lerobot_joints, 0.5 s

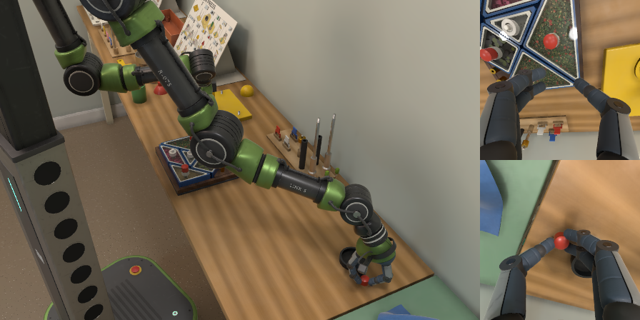R joints 57 24 52 -16 -39 -154, 377 -709 823, 0 3 -100, -28 96 3, 11, tips 0 -15 144, 12 14 146, -12 13 146. L joints -38 6 93 -36 -98 -91, 451 4 917, -2 -7 -100, 56 83 -7, 41, tips 0 30 145, 12 -29 147, -12 -29 147. Torso joints 758. Base. Camera -346 -1024 1774, 53 57 -62, 73 -68 0
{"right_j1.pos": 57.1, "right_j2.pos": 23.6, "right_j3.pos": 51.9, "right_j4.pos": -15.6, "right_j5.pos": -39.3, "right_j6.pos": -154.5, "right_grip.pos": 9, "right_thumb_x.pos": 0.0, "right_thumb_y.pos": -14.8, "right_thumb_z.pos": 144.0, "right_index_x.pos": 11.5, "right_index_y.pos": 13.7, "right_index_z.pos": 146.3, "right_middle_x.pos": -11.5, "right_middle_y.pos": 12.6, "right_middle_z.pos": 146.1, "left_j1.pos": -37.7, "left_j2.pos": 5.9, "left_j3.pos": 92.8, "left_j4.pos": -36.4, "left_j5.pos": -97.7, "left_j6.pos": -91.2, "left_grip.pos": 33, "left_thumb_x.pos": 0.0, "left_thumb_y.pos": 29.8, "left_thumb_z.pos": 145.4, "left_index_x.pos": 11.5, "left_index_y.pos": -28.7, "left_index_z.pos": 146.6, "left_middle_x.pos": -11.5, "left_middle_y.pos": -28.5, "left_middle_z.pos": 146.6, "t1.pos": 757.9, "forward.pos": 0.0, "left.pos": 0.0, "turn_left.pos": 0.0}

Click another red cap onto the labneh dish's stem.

{"right_j1.pos": 55.1, "right_j2.pos": 16.0, "right_j3.pos": 76.6, "right_j4.pos": -14.4, "right_j5.pos": -56.9, "right_j6.pos": -155.9, "right_grip.pos": 0, "right_thumb_x.pos": 0.0, "right_thumb_y.pos": 8.4, "right_thumb_z.pos": 132.8, "right_index_x.pos": 11.5, "right_index_y.pos": -5.4, "right_index_z.pos": 137.3, "right_middle_x.pos": -11.5, "right_middle_y.pos": -5.9, "right_middle_z.pos": 137.1, "left_j1.pos": -16.7, "left_j2.pos": -2.3, "left_j3.pos": 101.9, "left_j4.pos": -34.0, "left_j5.pos": -85.8, "left_j6.pos": -109.8, "left_grip.pos": 33, "left_thumb_x.pos": 0.0, "left_thumb_y.pos": 30.7, "left_thumb_z.pos": 145.2, "left_index_x.pos": 11.5, "left_index_y.pos": -29.4, "left_index_z.pos": 146.8, "left_middle_x.pos": -11.5, "left_middle_y.pos": -28.7, "left_middle_z.pos": 146.7, "t1.pos": 757.9, "forward.pos": 0.0, "left.pos": 0.1, "turn_left.pos": 0.0}
